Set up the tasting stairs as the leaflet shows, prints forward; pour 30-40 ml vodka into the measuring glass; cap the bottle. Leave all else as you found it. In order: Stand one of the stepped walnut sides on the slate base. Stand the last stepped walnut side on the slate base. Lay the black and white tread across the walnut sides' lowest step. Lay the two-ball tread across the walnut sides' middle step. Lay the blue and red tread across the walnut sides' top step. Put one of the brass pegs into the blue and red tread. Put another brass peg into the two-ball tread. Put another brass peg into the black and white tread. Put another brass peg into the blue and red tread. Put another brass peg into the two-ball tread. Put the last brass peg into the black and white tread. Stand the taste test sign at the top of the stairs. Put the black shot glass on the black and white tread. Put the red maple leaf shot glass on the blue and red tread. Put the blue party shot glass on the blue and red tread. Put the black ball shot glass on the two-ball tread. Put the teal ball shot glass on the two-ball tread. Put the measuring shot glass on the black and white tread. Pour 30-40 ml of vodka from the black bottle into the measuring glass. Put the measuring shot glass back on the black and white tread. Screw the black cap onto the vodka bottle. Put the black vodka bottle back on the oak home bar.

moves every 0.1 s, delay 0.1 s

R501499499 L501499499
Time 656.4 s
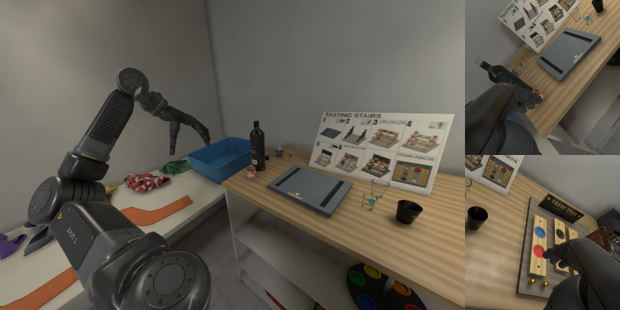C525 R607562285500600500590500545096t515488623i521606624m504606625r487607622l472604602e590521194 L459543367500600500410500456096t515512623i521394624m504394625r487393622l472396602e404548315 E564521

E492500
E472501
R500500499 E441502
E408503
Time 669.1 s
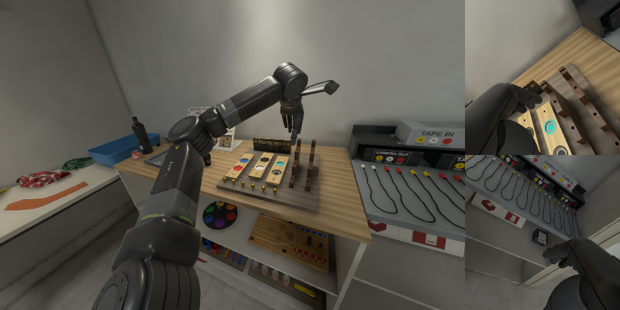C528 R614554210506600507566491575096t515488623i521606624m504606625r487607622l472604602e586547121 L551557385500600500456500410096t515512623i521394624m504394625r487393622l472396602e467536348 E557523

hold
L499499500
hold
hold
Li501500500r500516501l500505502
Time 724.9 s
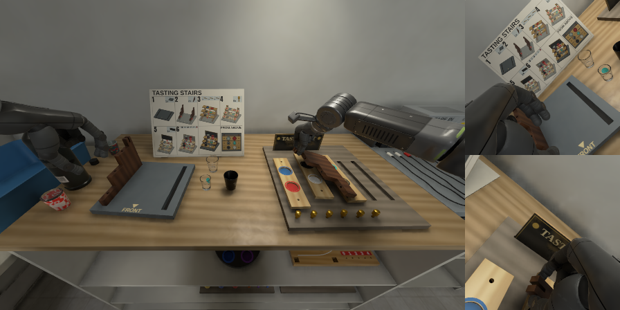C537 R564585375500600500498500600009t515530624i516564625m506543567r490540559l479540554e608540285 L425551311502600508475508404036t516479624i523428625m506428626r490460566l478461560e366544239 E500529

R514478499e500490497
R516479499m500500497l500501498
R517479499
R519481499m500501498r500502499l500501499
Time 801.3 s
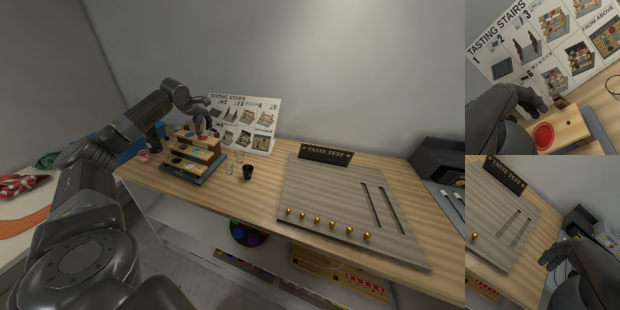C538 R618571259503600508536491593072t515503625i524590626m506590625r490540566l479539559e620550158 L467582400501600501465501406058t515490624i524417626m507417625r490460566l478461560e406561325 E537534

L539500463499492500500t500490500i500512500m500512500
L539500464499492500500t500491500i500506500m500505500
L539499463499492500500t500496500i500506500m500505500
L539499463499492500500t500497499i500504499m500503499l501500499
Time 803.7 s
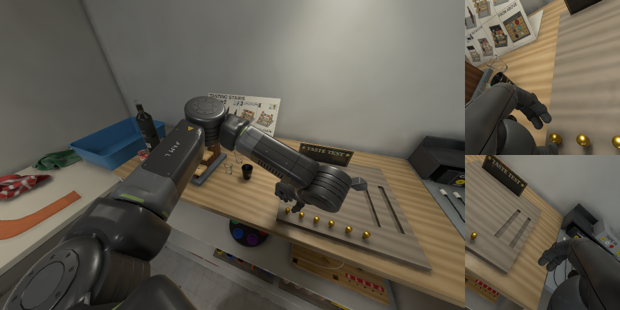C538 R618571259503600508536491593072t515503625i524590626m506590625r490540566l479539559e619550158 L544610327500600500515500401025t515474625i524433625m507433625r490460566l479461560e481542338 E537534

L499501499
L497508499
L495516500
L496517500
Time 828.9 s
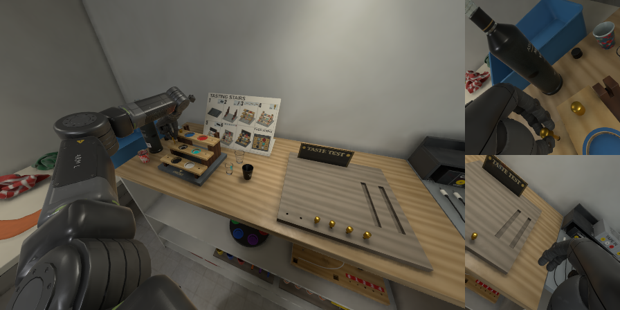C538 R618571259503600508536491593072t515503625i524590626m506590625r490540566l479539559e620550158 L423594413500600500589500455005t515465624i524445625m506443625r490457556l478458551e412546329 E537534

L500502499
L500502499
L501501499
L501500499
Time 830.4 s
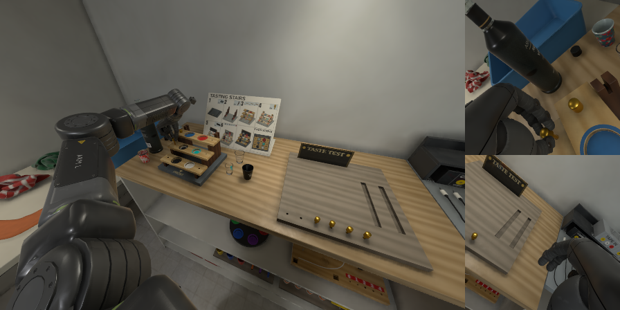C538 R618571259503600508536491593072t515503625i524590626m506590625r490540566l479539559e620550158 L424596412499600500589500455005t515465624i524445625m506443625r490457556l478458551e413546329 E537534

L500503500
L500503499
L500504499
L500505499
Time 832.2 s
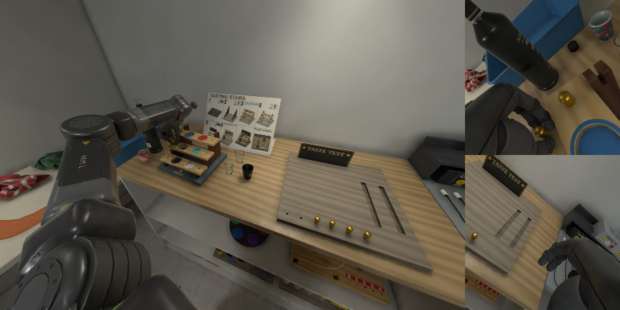C538 R618571259503600508536491593072t515503625i524590626m506590625r490540566l479539559e620550158 L424602412499600499589501455007t515466624i524445625m506443624r490457556l478458551e413547330 E537534

Lt500507500i500490500m500492500r500503503l500502504
Lt500505500r500502506l501502506
Li499495500r500500505l500500504
Lm501498501r500500503l500500502
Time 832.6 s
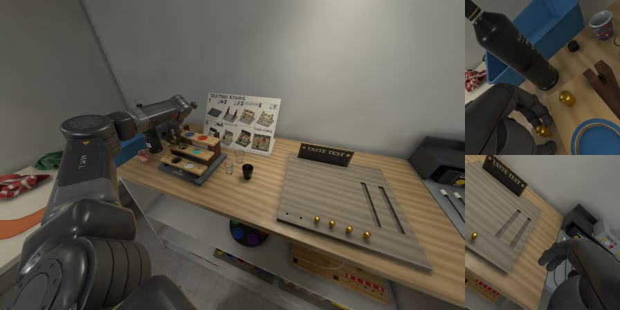C538 R618571259503600508536491593072t515503625i524590626m506590625r490540566l479539559e620550158 L424601412499600499589501455022t515472624i524435625m506435625r490459559l478460554e413548330 E537534

Lr500500502l500500502
Lr500500502
L500496499r500500502
L500492499r500500502l501500502
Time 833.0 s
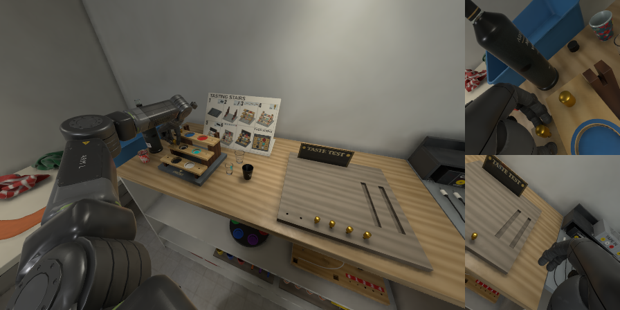C538 R618571259503600508536491593072t515503625i524590626m506590625r490540566l479539559e620550158 L424601412499600499589501455024t515473624i523434625m507433625r490459564l478460557e413547330 E537534

L500489499
L500487499501500499500r500500502
L500487499r500501501l500501501
L500487499
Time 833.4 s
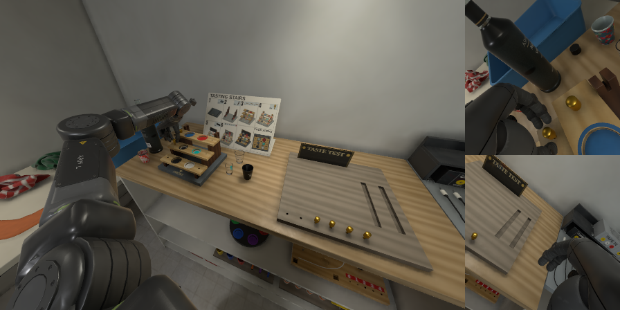C538 R618571259503600508536491593072t515503625i524590626m506590625r490540566l479539559e620550158 L423597412500600499589500455024t515473624i523434625m507433625r490459566l479460559e413547329 E537534

L501488499
L501487499
L501490499
L500494499
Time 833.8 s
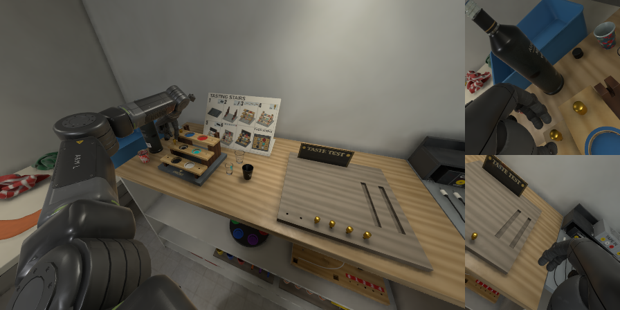C538 R618571259503600508536491593072t515503625i524590626m506590625r490540566l479539559e620550158 L423592412500600500589500455024t515473624i523434625m507433625r490460566l478461560e412546329 E537534

hold
L500499500
hold
L501502500
L501507500
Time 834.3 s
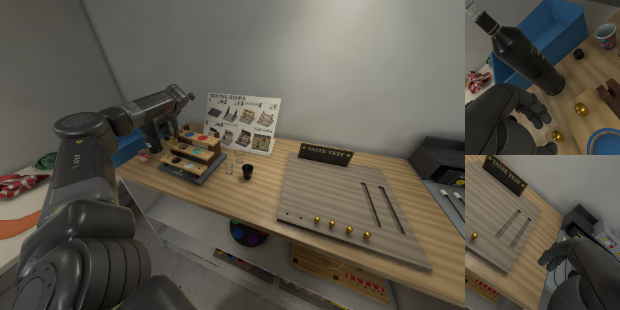C538 R618571259503600508536491593072t515503625i524590626m506590625r490540566l479539559e620550158 L423592412500600500589500455024t515473624i523434625m507433625r490460566l478461560e412546329 E537534

L500510500
L500511499
L500511500501500499500
L500512500
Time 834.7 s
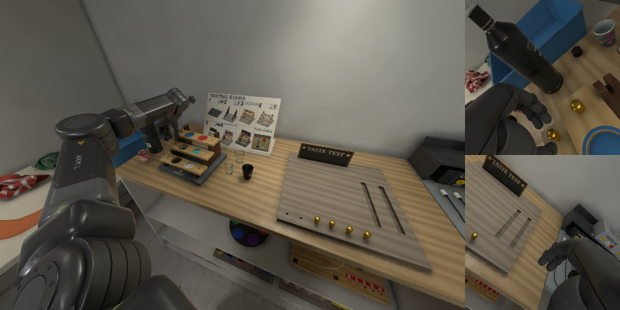C538 R618571259503600508536491593072t515503625i524590626m506590625r490540566l479539559e620550158 L423596412500600499589500455024t515473624i523434625m507433625r490460566l478461560e412547329 E537534

L500509499500500500500e500500500
Le501496500
L501499500
hold
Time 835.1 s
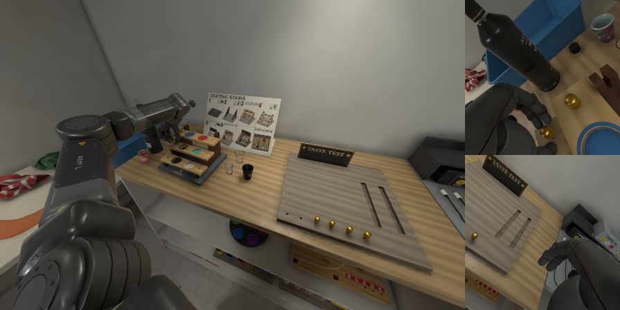C538 R618571259503600508536491593072t515503625i524590626m506590625r490540566l479539559e620550158 L423600412500600500589500455024t515473624i523434625m507433625r490460566l478461560e412547329 E537534

hold
Lt500496500i500504500m500506500
hold
Li500504500
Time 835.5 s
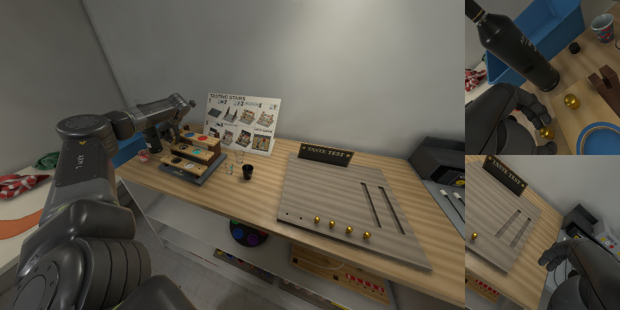C538 R618571259503600508536491593072t515503625i524590626m506590625r490540566l479539559e620550158 L423600412500600500589500455020t515471624i523436625m507436626r490460566l478461560e412547329 E537534

Lt500497500i500504500m500506499
Lt500497500i500504500m500506500
Lt500497500i500504500
Lt500496500i500505500m500505500
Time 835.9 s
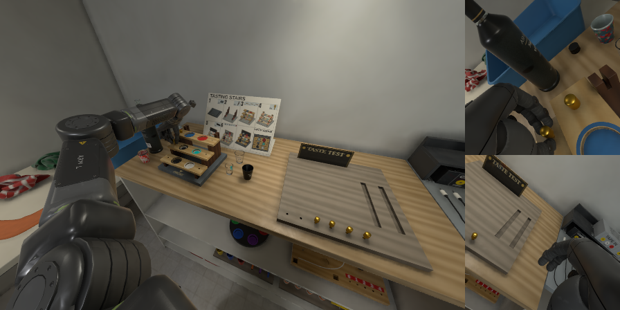C538 R618571259503600508536491593072t515503625i524590626m506590625r490540566l479539559e620550158 L423600412500600500589500455011t515468624i524440625m507443625r490460566l478461560e412547329 E537534

Lt500501500i501500500m500506500
Lt500497499i500501499m499502499
Lt501491497i499503498m499503498r500499498l501499498
Lt501488497i499504499r500500497
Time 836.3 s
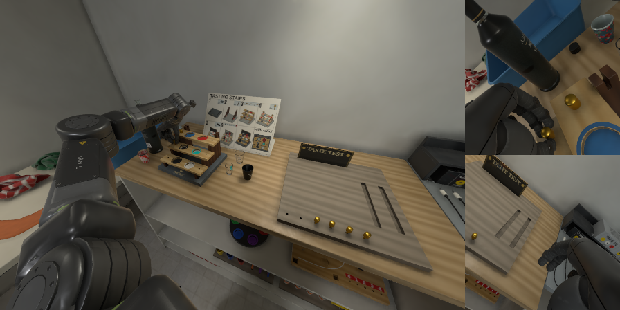C538 R618571259503600508536491593072t515503625i524590626m506590625r490540566l479539559e620550158 L423600412500600500589500455009t515468624i524441625m506447626r490460566l478461560e412547329 E537534

Ll501499497
Lt501492498i499506499m500502499r500500497
Lt501492498i498508498m500503499r500500497l500500498
Ll500500498
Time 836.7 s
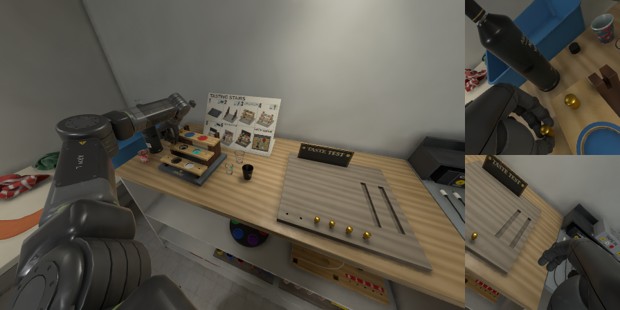C538 R618571259503600508536491593072t515503625i524590626m506590625r490540566l479539559e620550158 L423600412500600500589500455005t515464624i524441626m506447625r490460562l479460557e412547329 E537534

Lr500500497l500500498
hold
Lt501491497r500499497l500499498
hold
L500496498503500499500
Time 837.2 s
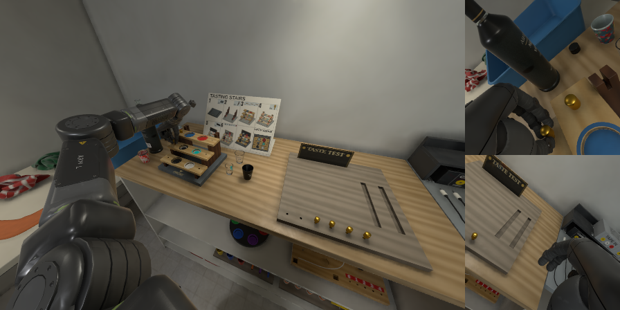C538 R618571259503600508536491593072t515503625i524590626m506590625r490540566l479539559e620550158 L423600412500600500589500455005t515465624i524441626m506448625r490459559l479460554e412547329 E537534

L499491496509500496500i499508497r500499498l500499498
L498489495510500496500
L498494496506500498500
L500499499r499499499
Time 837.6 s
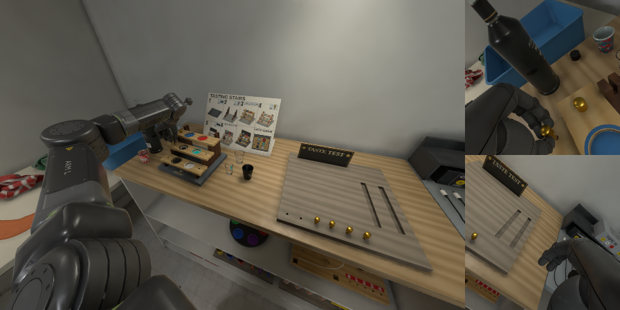C538 R618571259503600508536491593072t515503625i524590626m506590625r490540566l479539559e620550158 L423597412504600509589501455005t515465624i524442626m506448625r490458557l478458552e407549325 E537534

L501502500
L501503500
L501503500t501490497i498508497r500499500
L500504500t501488496i498509497
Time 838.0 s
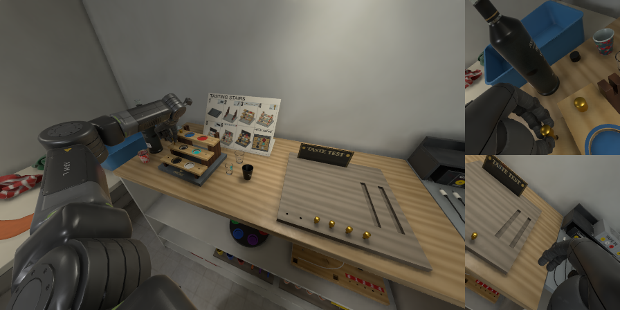C538 R618571259503600508536491593072t515503625i524590626m506590625r490540566l479539559e619550158 L423597412504599511589501455005t515465624i524442626m506448624r490458556l478458551e406549325 E537534

L500505500t501487496i498510497m500503499
hold
L499505499m500502499
Li497511496
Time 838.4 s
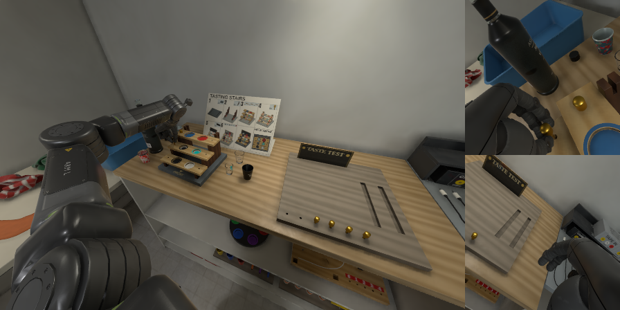C538 R618571259503600508536491593072t515503625i524590626m506590625r490540566l479539559e619550158 L423598412504599511589501455002t513462623i525441626m506450624r490457556l478458551e406549325 E537534

L500500500i498508497m500505498
hold
Lt501497499i499503499m500502499
Lt500499500i500499500m500498500
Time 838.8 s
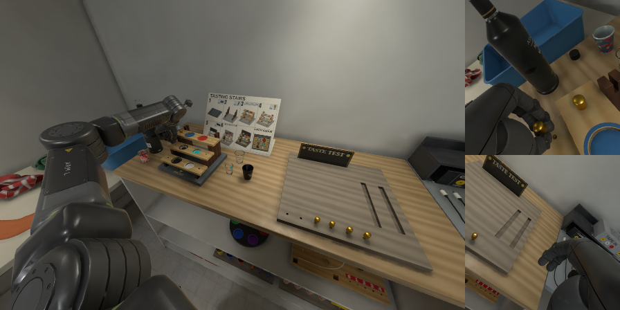C538 R618571259503600508536491593072t515503625i524590626m506590625r490540566l479539559e620550158 L423599411504599511589501455000t514458622i523447624m506452623r490457556l478458551e406550325 E537534

Lt499500500m500497500
Lt500501500i500498500m500496501
Lt500502500i500498500m500496501
Lt500503500i500497500m500496501
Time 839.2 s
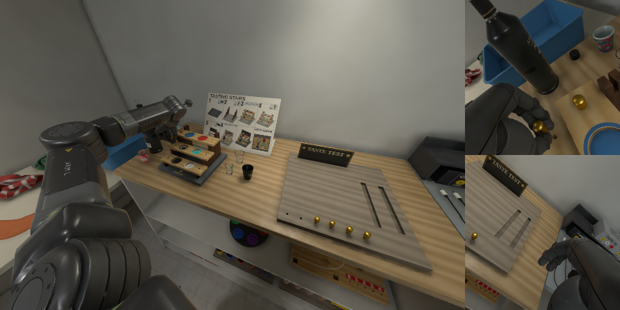C538 R618571259503600508536491593072t515503625i524590626m506590625r490540566l479539559e620550158 L423599411504599511589501455000t514459622i524444625m506449623r490457556l478458551e406550325 E537534

Lt500511501i500490500m500485501r500501502l501502502
Lt501511502i500489500m500482501r500502506l500501503
Lt501509502i500489500m500482501r500501505l501502506
Lt501505501i500493500m500487501r500501503
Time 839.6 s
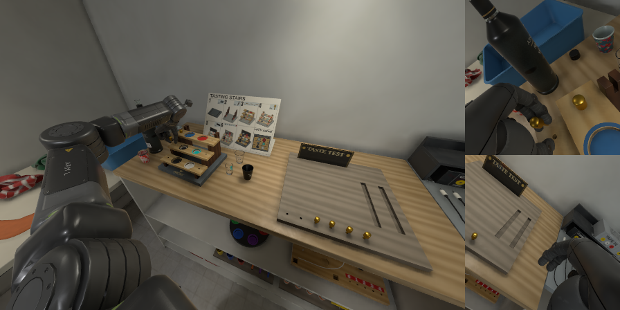C538 R618571259503600508536491593072t515503625i524590626m506590625r490540566l479539559e620550158 L423599412504599511589501455020t514469624i524433625m506434624r490459560l478460554e406550325 E537534

Lr500500502l500500503
Lt500502500i499500500m500497500r500500502l500500502
Lm500501500r500500502l500500502
Lt500501500i500503500m500504500r500500502
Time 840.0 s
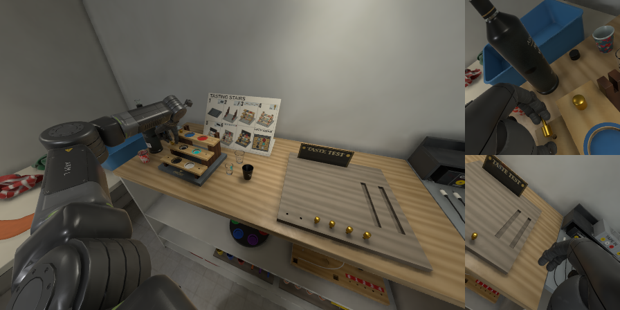C538 R618571259503600508536491593072t515503625i524590626m506590625r490540566l479539559e620550158 L423599412504599511589501455030t515472624i523429625m506425625r490459563l478460558e406550325 E537534

L501496500499500500500i500504500m500507500r500500502
L502492501497500501500
L502489501496500502500m500505500r500501501
L502488501495500502500r500501501
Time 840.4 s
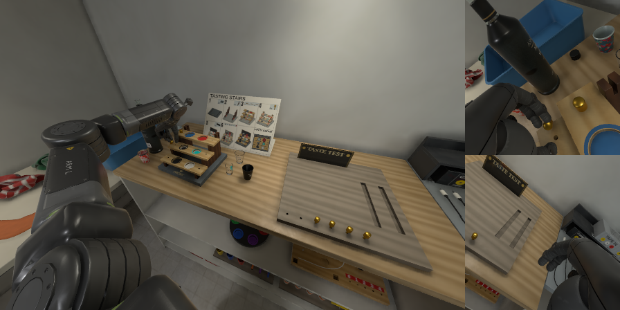C538 R618571259503600508536491593072t515503625i524590626m506590625r490540566l479539559e620550158 L423597412503600508589501455026t515473624i523432625m506432625r490459565l478461559e407549326 E537534

L502488501495500502500
L502488501495500502500
L502490501496500502500
hold
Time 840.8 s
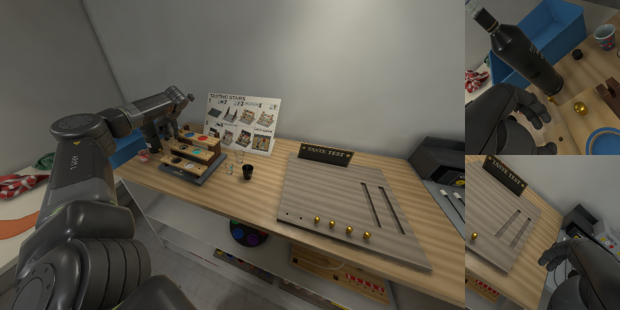C538 R618571259503600508536491593072t515503625i524590626m506590625r490540566l479539559e620550158 L423593412501600502589500455025t515473624i523433625m506433625r490460566l478461559e411546328 E537534

hold
L500499499
hold
hold
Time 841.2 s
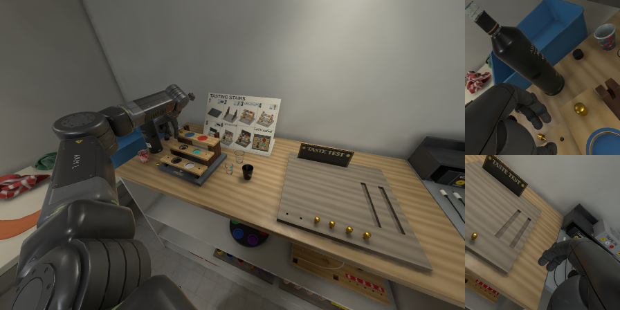C538 R618571259503600508536491593072t515503625i524590626m506590625r490540566l479539559e620550158 L423592412500600500589500455025t515473624i523433625m506433625r490460566l478461559e412545329 E537534

hold
hold
hold
hold
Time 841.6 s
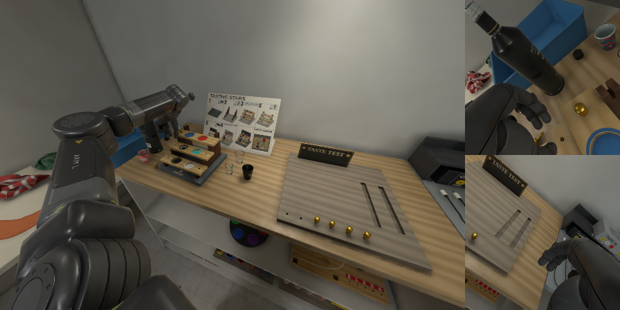C538 R618571259503600508536491593072t515503625i524590626m506590625r490540566l479539559e620550158 L423592412500600500589500455025t515473624i523433625m506433625r490460566l478461559e412545329 E537534

hold
hold
hold
hold
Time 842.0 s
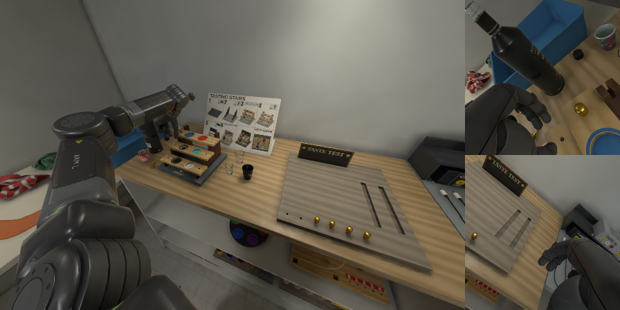C538 R618571259503600508536491593072t515503625i524590626m506590625r490540566l479539559e620550158 L423592412500600500589500455025t515473624i523433625m506433625r490460566l478461559e412545329 E537534

hold
hold
hold
hold
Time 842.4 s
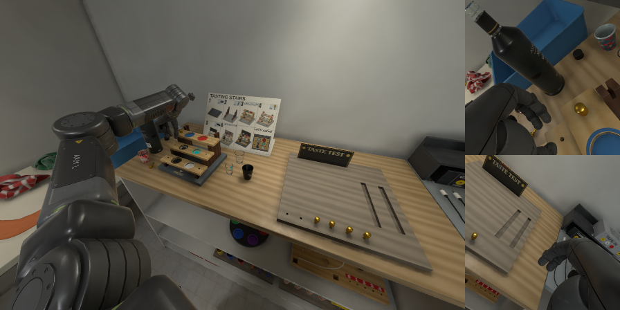C538 R618571259503600508536491593072t515503625i524590626m506590625r490540566l479539559e620550158 L423592412500600500589500455025t515473624i523433625m506433625r490460566l478461559e412545329 E537534

hold
L501484499
L500472499
L501477499
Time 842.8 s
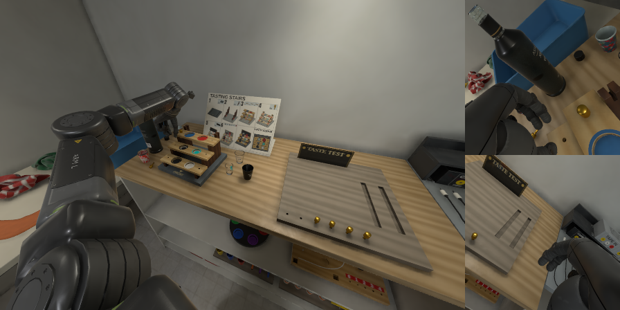C538 R618571259503600508536491593072t515503625i524590626m506590625r490540566l479539559e620550158 L423588412500600500589500455025t515473624i523433625m506433625r490460566l478461559e412545329 E537534

L501491499
hold
hold
hold
L500499500
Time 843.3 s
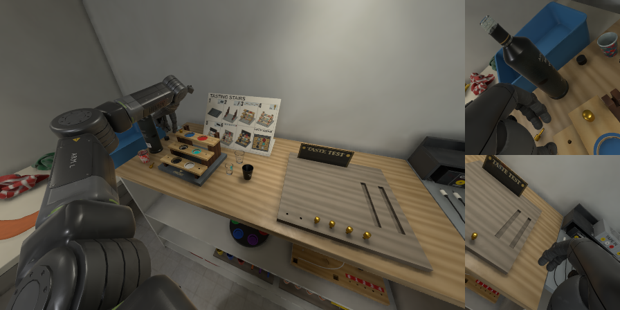C538 R618571259503600508536491593072t515503625i524590626m506590625r490540566l479539559e620550158 L423585412500600500589500455025t515473624i523433625m506433625r490460566l478461559e413544329 E537534

B498500505
B491499518
B483498536
B476497551
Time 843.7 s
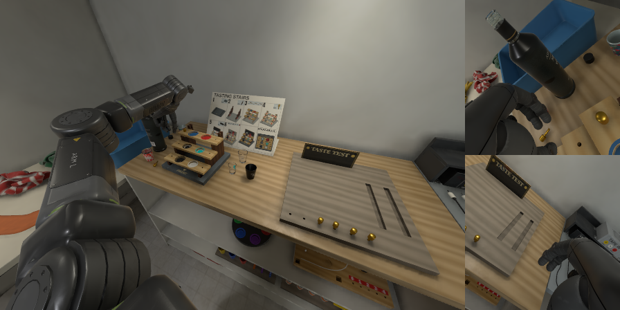C538 R618571259503600508536491593072t515503625i524590626m506590625r490540566l479539559e618550156 L423585412499600500589500455025t515473624i523433625m506433625r490460566l478461559e414543329 E537534

B472496559
B472496560
B476497551
B483498536
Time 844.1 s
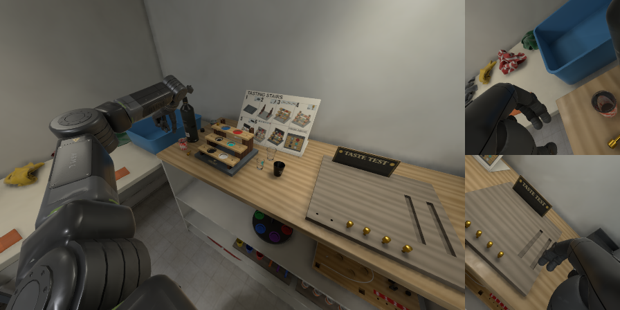C537 R618570259504600509536491593072t515503625i524590626m506590625r490540566l479539559e620550157 L423584412500600500589500455025t515473624i523433625m506433625r490460566l478461559e416544332 E537534

B492499517
hold
hold
hold
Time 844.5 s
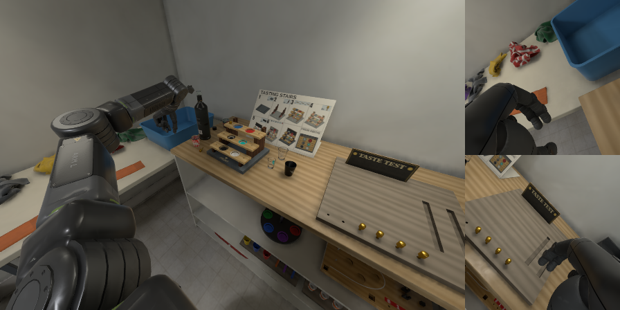C537 R619571259503600508536491593072t515503625i524590626m506590625r490540566l479539559e620550159 L424584413500600500589500455025t515473624i523433625m506433625r490460566l478461559e414544330 E537534

hold
hold
hold
hold
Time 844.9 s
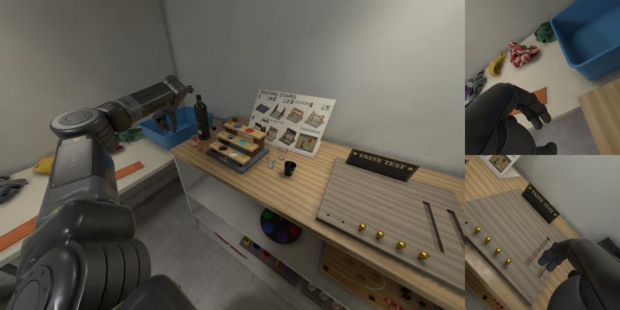C538 R618571259503600508536491593072t515503625i524590626m506590625r490540566l479539559e620550158 L423585412500600500589500455025t515473624i523433625m506433625r490460566l478461559e413544329 E537534

hold
hold
Lt500504501i500496502m500502499
Lt500515502i498483503m499514488
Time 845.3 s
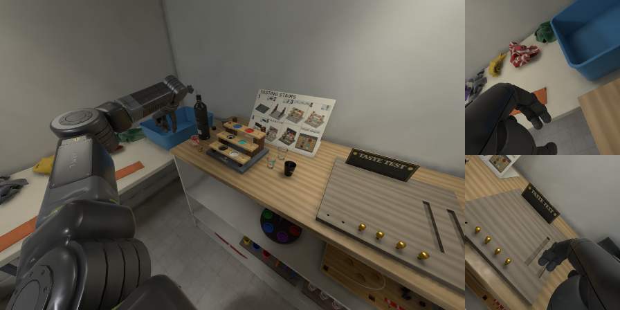C538 R618571259503600508536491593072t515503625i524590626m506590625r490540566l479539559e620550158 L423585412500600500589500455025t515473624i523433625m506433625r490460566l478461559e413544329 E537534

Lt500528501i495471501m499523469
Lt500532499i495468498m500519461
Lt500526497i494478496m501508467
Lt501515497m501501479
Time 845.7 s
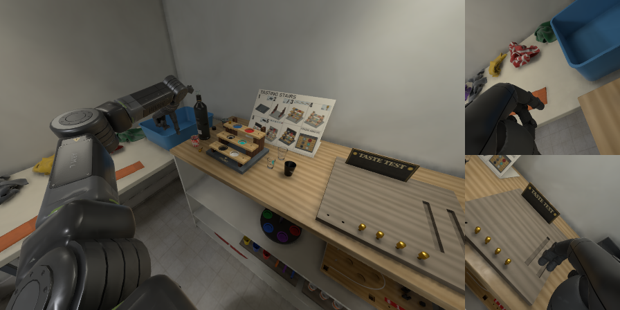C538 R618571259503600508536491593072t515503625i524590626m506590625r490540566l479539559e620550158 L423585412500600500589500455059t514503625i519401626m505456590r490460566l478461559e413544329 E537534

Lm501500489
hold
L502500500501500500500t500498501i499502501
L510512506506498498500t499492501i499507501
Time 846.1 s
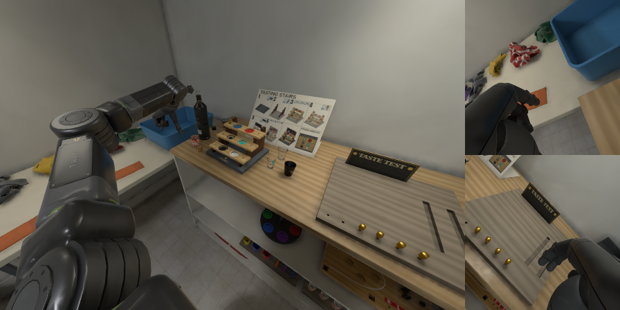C538 R618571259503600508536491593072t515503625i524590626m506590625r490540566l479539559e620550158 L423585412500600500589500455072t515512623i516395624m506456575r490460566l478461559e413544329 E537534

L520526513513495495500t500489501i500511501
L526535517516494493500t500486501i500511501
L527536517517494493500i500507499
L528536517517494493500i500508491
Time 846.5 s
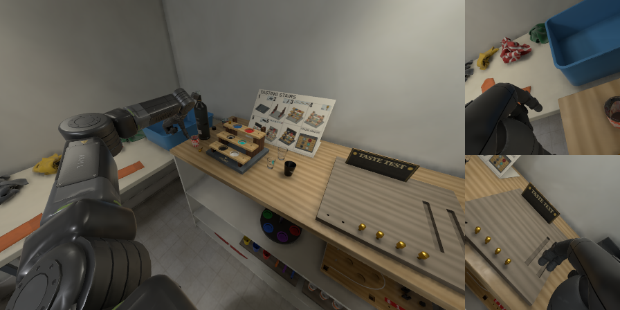C538 R618571259503600508536491593072t515503625i524590626m506590625r490540566l479539559e620550158 L430594417505599515592501460055t515502625i515407626m506456575r490460566l478461559e414547330 E537534

L528535517517494493500t500499497i500510486
L527536517517494493500t500496493i501511483e516509510
L526536516517494493500t500491486i501510489e519508510
L521534513514495494500t500490484i501510495
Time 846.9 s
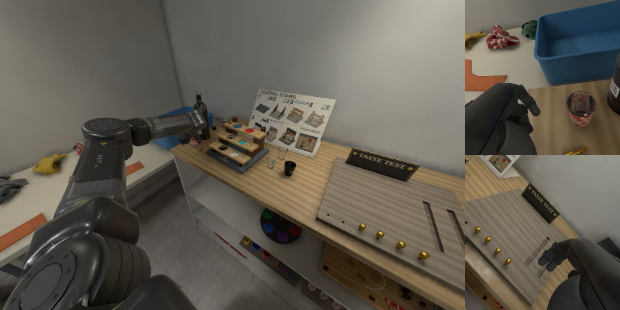C538 R618571259503600508536491593072t515503625i524590626m506590625r490540566l479539559e620550158 L443611427512590542595501470039t516493622i516421610m506456575r490460566l478461559e419551333 E537534

L513529508509497496500t501490488i501509499
L506519504t501489494i501505500
Lt501490498i500503500
L500499499501500500500t500499499i501503499m500500499
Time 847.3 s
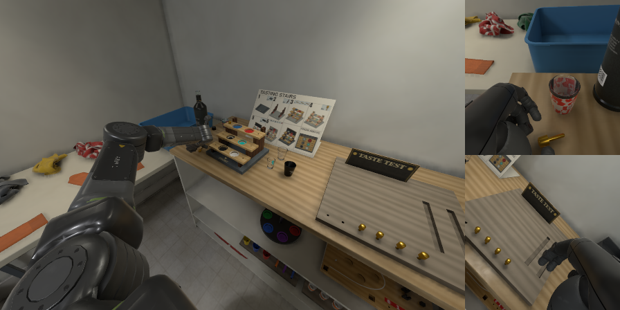C538 R618571259503600508536491593072t515503625i524590626m506590625r490540566l479539559e619550158 L448622430514584552596500473023t516482607i517431608m506456575r490460566l478461559e425556337 E537534

Lt500504500i500501500m499500500
Lt500500499
Lt500497500
Li500499500
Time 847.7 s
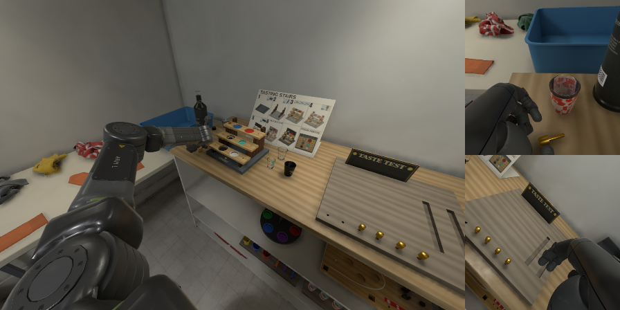C538 R618571259503600508536491593072t515503625i524590626m506590625r490540566l479539559e619550158 L448622431515584553596500473019t517479607i517432608m506456574r490460566l478461559e425556337 E537534

Lt500499499i500501499m501500500
L499499500t501498500i500499500
hold
Li500499500
hold
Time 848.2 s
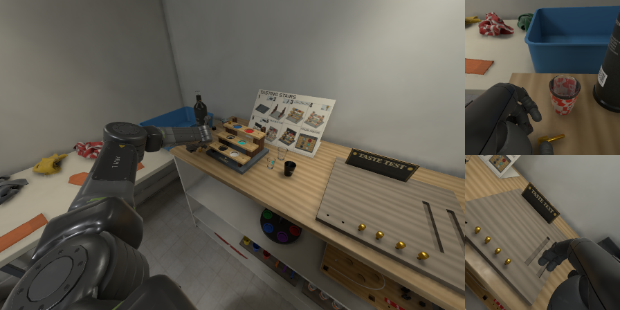C538 R618571259503600508536491593072t515503625i524590626m506590625r490540566l479539559e619550158 L448622431514584553596500473016t517475606i517431608m507456574r490460566l478461559e425556337 E537534

hold
L501508499500501500500
L501516498500502500500
L501518498
L501514499500501500500
